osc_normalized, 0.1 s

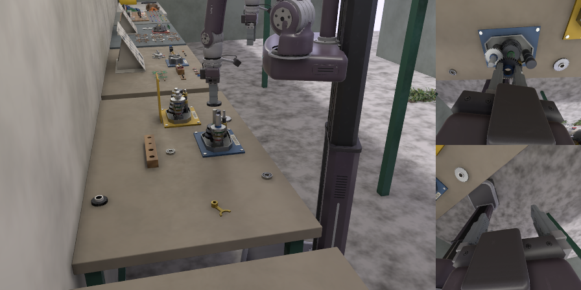R 240 -435 310, 0 0 -100, 0 -100 0, 94. L 328 37 183, -1 1 -100, 15 -99 -1, 24. Base. Camera 61 1400 648, 17 -89 -43, -98 -18 -1

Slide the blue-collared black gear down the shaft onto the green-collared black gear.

[0.000, 0.000, 0.000, 0.000, 0.000, 0.000, -1.00, -0.001, -0.010, -0.019, 0.000, 0.000, 0.000, 1.00, 0.000, 0.000, 0.000]
